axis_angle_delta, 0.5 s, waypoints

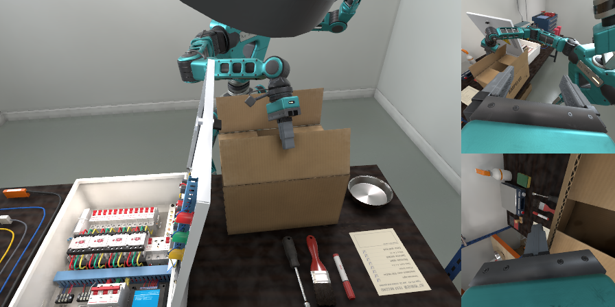R 625 -473 344, 49 -35 -80, -77 26 -58, 0. L 382 88 590, -29 -90 -32, -92 35 -16, 94. Camera 976 -1035 837, -56 55 -62, 73 68 -6

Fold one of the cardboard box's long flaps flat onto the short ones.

right position: -5.5 4.9 -5.2; rotation: 0.92 0.39 -0.03 1.9
left position: 0.0 0.0 0.0
